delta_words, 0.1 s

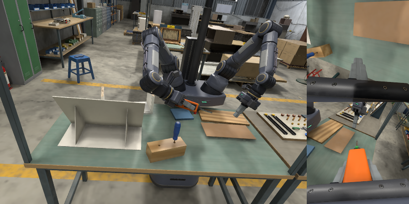R 205 397 690, 84 52 16, 37 -33 -87, 42. L 509 486 802, -41 91 -10, 91 41 2, 0. Base. Camera 682, 5 49 87, 99 -11 0

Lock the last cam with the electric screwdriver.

R right 8 up 3 away 27 tipaway 12 cw 4 tipright 6 close 10 L right 0 B500500500
